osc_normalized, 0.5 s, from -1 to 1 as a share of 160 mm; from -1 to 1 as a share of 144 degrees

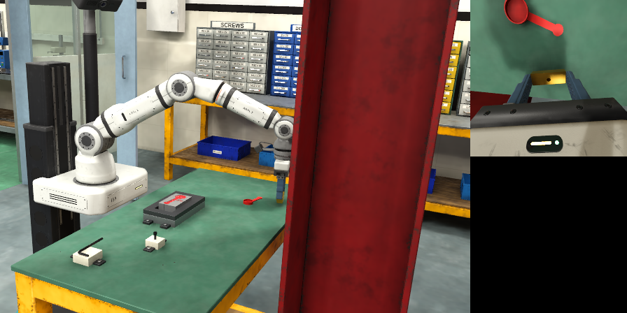R 745 120 39, -1 0 -100, -21 98 0, 59. Base. Camera 1186 -1329 573, -38 89 -27, 91 40 5

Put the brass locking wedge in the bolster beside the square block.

[-0.237, -0.336, 0.346, -0.009, -0.129, 0.096, 0.10, 0.000, 0.000, 0.000]
